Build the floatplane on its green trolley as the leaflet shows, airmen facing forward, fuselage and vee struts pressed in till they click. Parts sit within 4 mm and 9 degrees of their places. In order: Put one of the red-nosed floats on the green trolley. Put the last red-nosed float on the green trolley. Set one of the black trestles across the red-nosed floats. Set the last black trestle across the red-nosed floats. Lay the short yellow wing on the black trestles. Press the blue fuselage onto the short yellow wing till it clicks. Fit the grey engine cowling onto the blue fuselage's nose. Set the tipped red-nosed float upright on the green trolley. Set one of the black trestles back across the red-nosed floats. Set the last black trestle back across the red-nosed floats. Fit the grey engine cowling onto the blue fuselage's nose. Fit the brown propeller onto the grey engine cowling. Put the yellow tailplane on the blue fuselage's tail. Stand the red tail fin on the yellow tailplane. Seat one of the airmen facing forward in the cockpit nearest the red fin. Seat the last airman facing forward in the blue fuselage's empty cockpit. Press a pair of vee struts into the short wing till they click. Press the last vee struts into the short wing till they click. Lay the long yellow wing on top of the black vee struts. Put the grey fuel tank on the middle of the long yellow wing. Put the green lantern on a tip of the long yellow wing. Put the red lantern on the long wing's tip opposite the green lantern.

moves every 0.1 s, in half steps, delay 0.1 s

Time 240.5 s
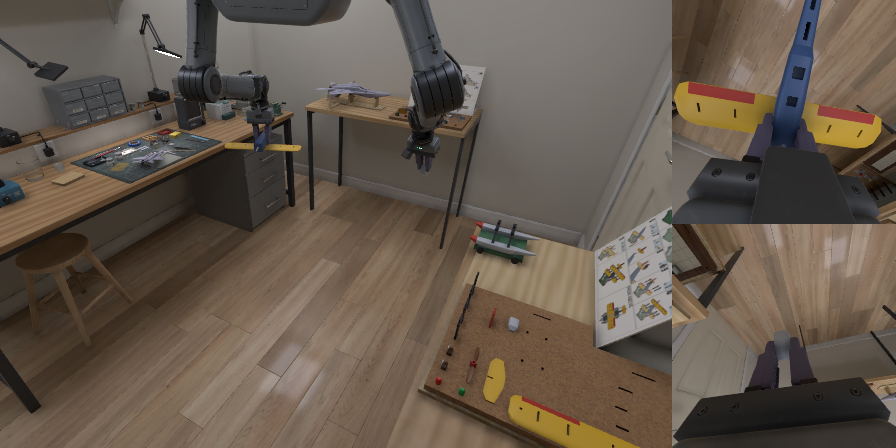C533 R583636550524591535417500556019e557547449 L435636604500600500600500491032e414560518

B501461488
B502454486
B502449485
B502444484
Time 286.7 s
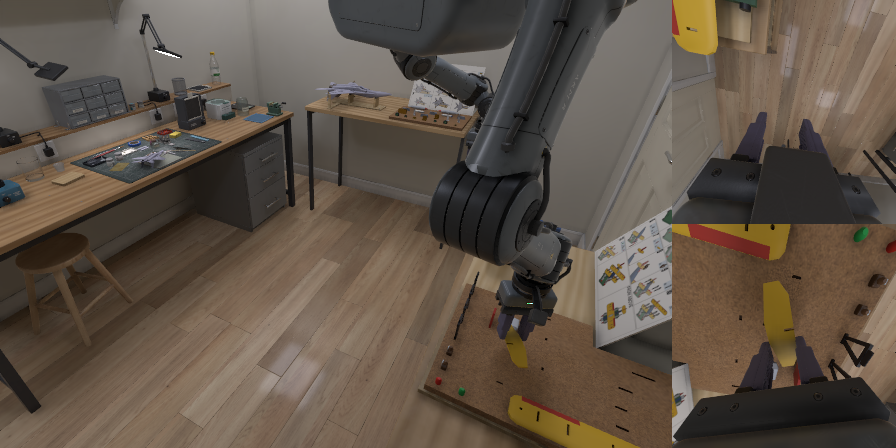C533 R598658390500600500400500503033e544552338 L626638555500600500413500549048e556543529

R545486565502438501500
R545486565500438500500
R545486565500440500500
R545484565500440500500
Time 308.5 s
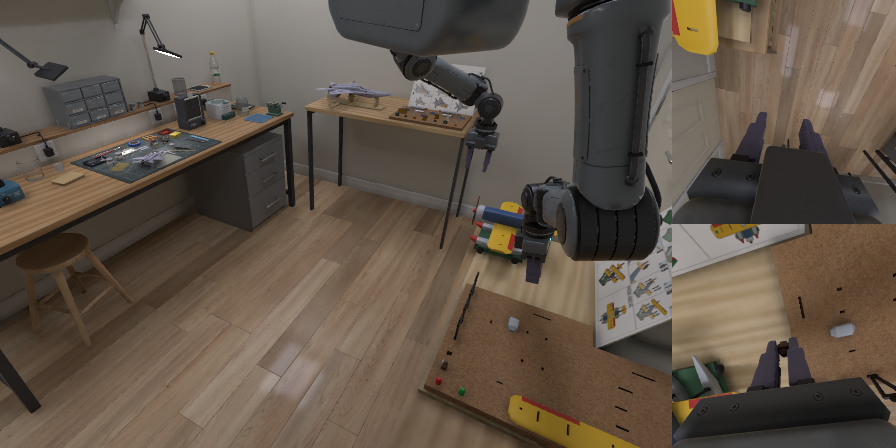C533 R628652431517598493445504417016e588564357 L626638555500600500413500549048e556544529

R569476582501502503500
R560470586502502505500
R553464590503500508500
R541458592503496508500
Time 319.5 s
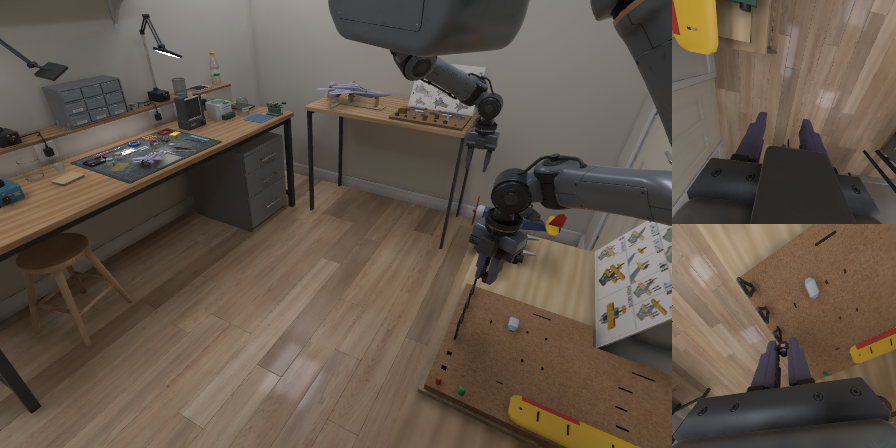C533 R586637411499600500561501420016e608549336 L626638555500600500413500549048e556544529

R529490539500564500500
R530492538500564500500
R529492539498564499500
R529492539498564499500
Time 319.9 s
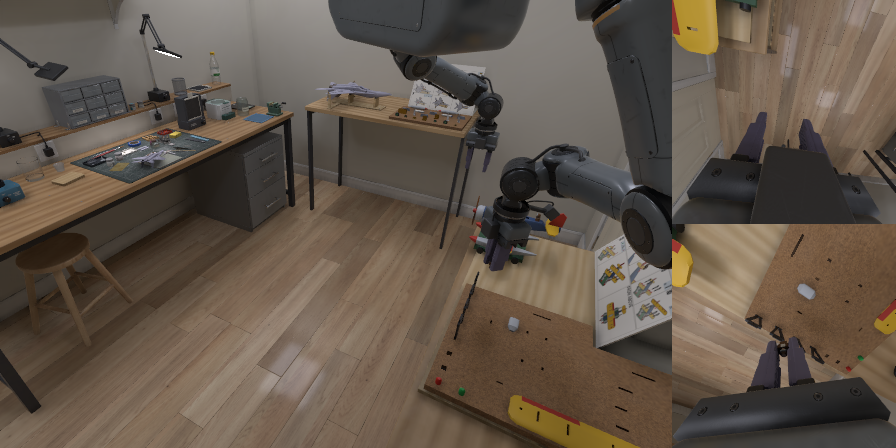C533 R594635420499600500509500400016e597558345 L626638555500600500413500549048e556544529

R528494539500564500500
R525496531501554498500e462522539
R519498525501544498500e482514531
R516496526500540500500e554494527
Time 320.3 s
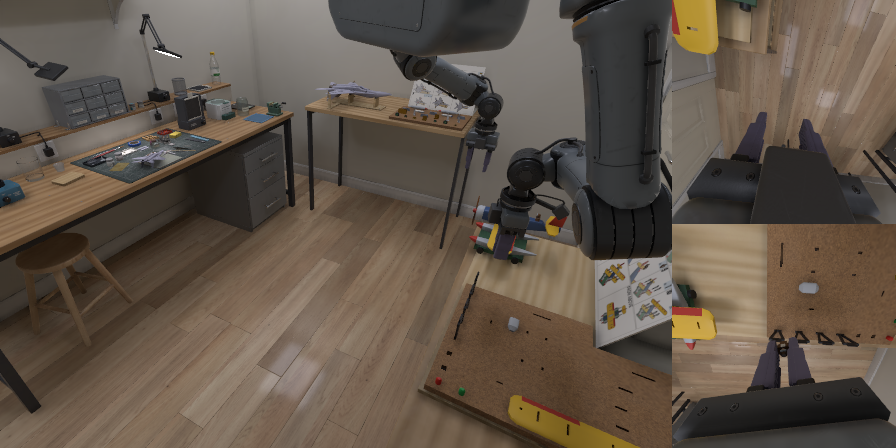C533 R599634427500600500469500405016e590563353 L626638555500600500413500549048e556544529

R525494531500546500500e605476531
R531496531500556500500e597474538
R528498534499564502500e569482541
R527498536499566502500e545488543
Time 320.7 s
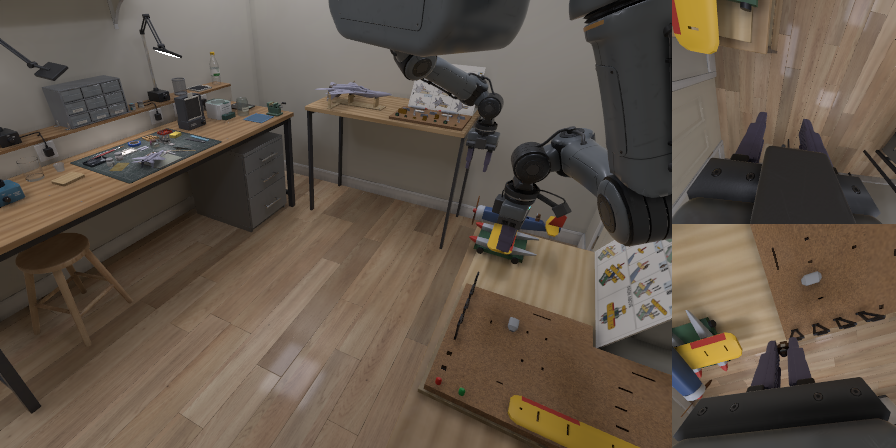C533 R604633433500600500437501422016e606560360 L626638555500600500413500549048e556543529

R530498538500564500500e531490540
R529498539500564500500e522494540
R529500539500564500500e525490539
R529500539500564500500e537482539
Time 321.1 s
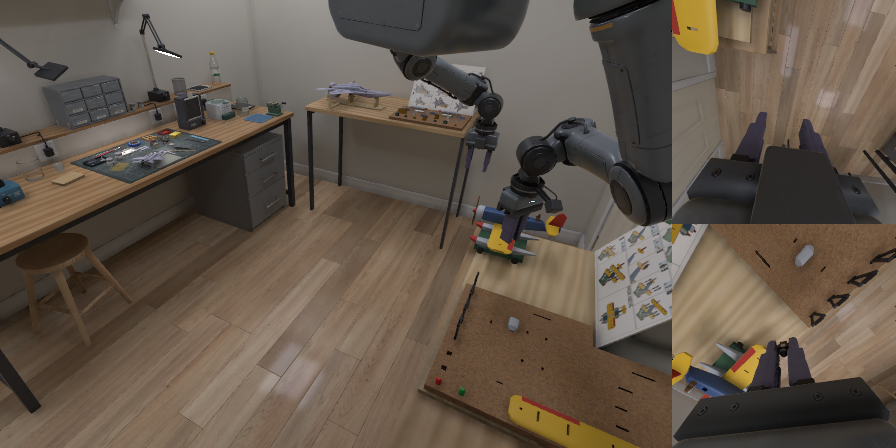C533 R610633442500600500408500462016e614557369 L626638555500600500413500549048e556543529

R530500538500564500500e535482538
R530500538500564500500e515492537
R528502539500564500500
R528504539500564500500
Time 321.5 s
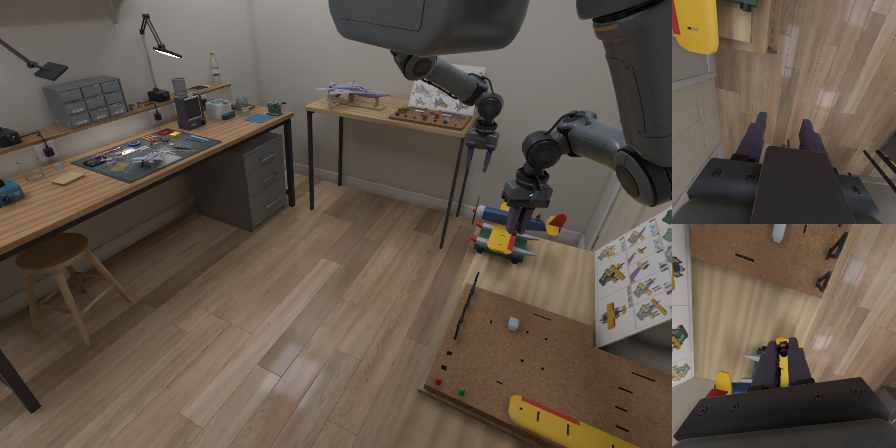C533 R618633451500600500401500517016e619555380 L626638555500600500413500549048e556543529

R530504538500564500500
R530504538500564500500
R530504538500564500500
R528504539501564498500
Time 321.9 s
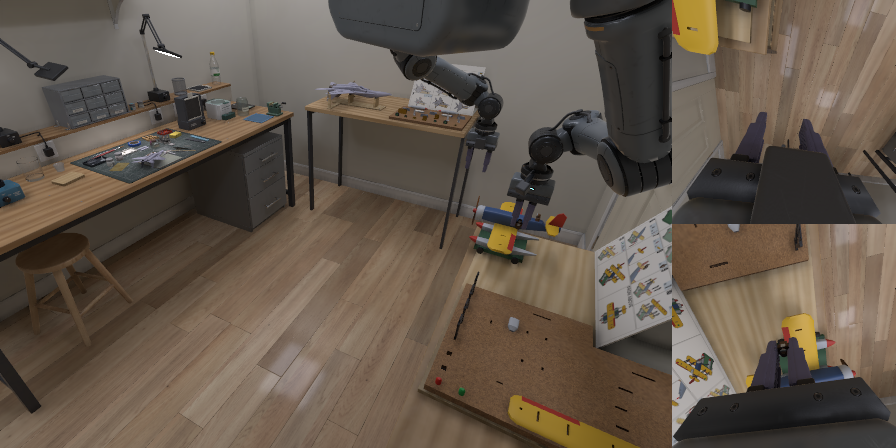C533 R624634459499600500418500557016e617555386 L626638555500600500413500549048e556543529

R528504539501564498500
R528504537500564500500
R530504538500564500500
R530504538500564500500
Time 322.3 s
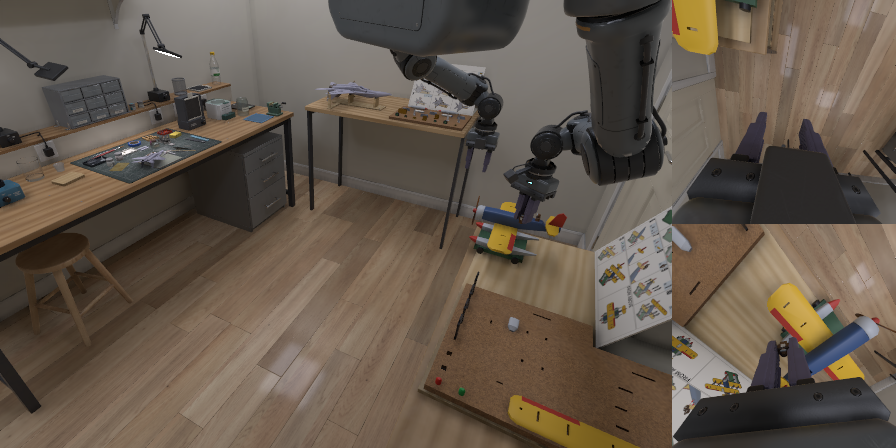C533 R630635467499600500455500590016e615555394 L626638555500600500413500549048e556543529

R530504538500562500500
R530504538501562498500
R529504539501564498500
R528504539500564500500
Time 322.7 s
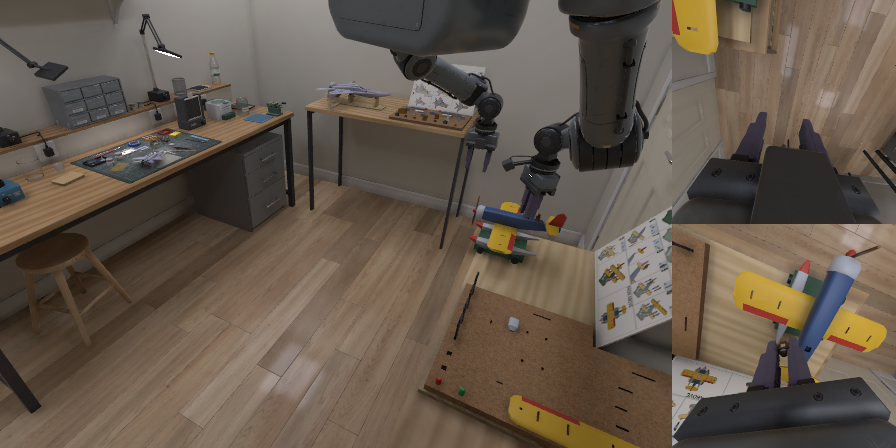C533 R637636476499600500503500600016e613554403 L626638555500600500413500549048e556543529

R526506533500554500500e503484533
R520510526501542498500
R512514515501526498500
R505514507500512500500
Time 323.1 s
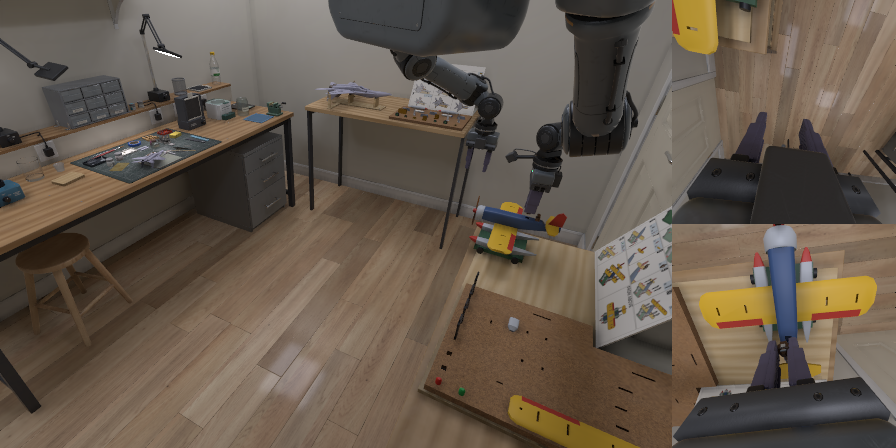C533 R642637483499600500544500590016e613551410 L626638555500600500413500549048e556543529

R504510502
hold
hold
hold
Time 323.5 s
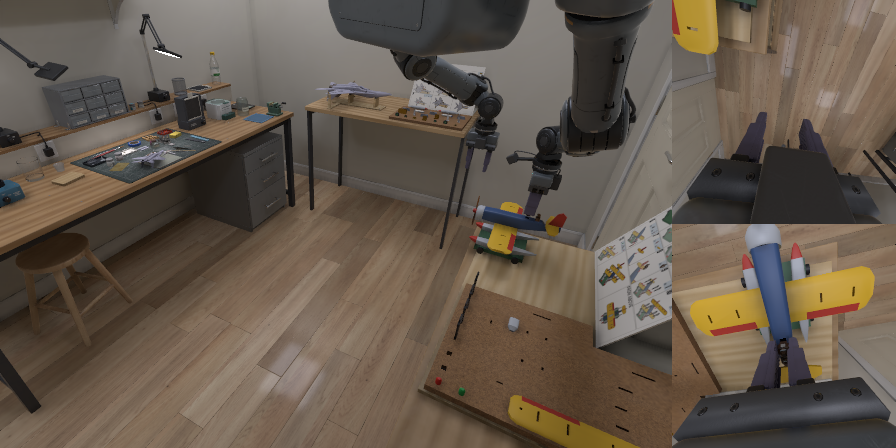C533 R643640484499600500549500587016e613550412 L626638555500600500413500549048e556543529

R498504499
R498508499
R497510501
R499510502
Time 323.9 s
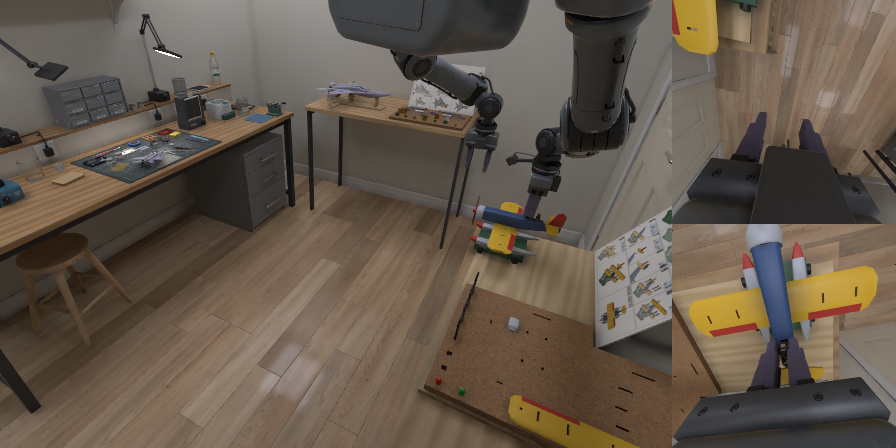C533 R643641484499600500549500587016e613550412 L626638555500600500413500549048e556543529

R500512500
R501514498
hold
hold
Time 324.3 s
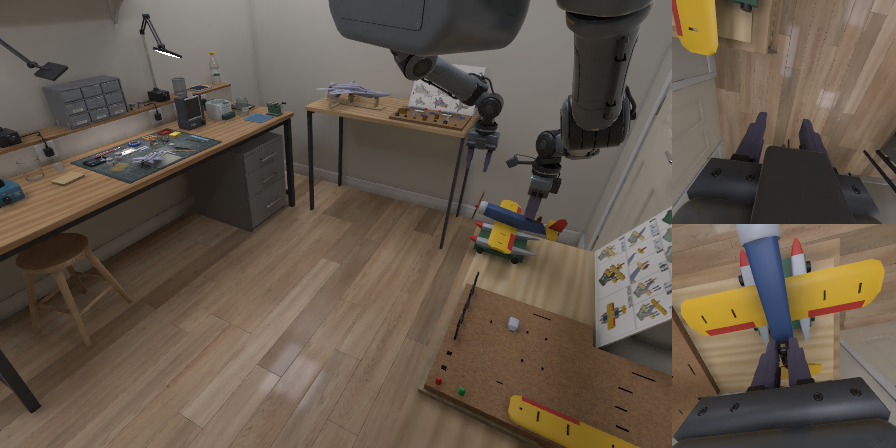C533 R644642484499600500549500587016e613549413 L626638554500600500413500549048e556543529

hold
hold
hold
R496506500
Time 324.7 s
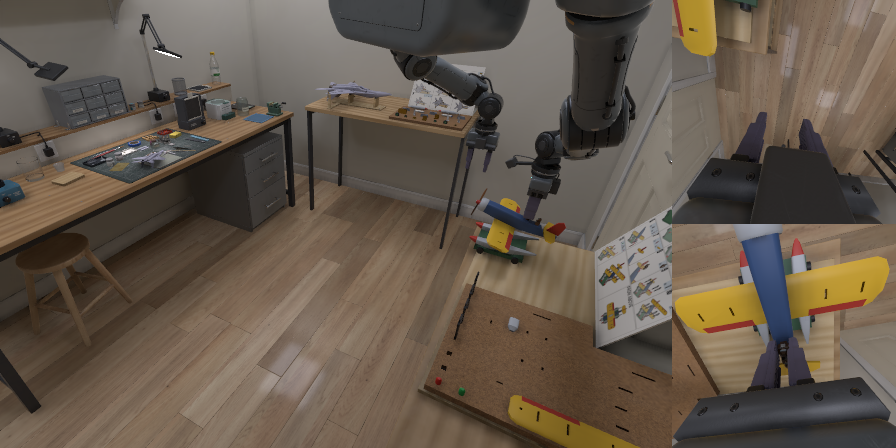C533 R643643484499600500549500587016e613550413 L626638555500600500413500549048e556543529

hold
R496502500
R496500500
R497500501
